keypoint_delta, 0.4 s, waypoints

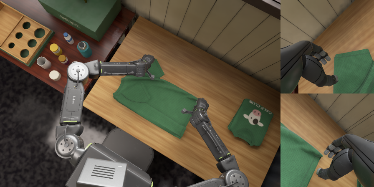R 323 1153 141, 0 100 0, 52 0 86, 35, tips 13 16 104, 17 63 105, 3 64 105, -10 64 102, -23 66 92. L 58 1151 379, 0 100 -1, -52 -1 -86, 36, tips 13 -15 104, 18 -64 105, 4 -64 105, -11 -65 102, -23 -66 92. Base. Camera 1248, 0 98 18, 100 0 0

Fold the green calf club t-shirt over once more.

R524523545498501498503500505t500499500m500500500r500500500l500500500 L543523543499501499504500507t500500500i500499500m500500500r500500500l500500500 B500500500
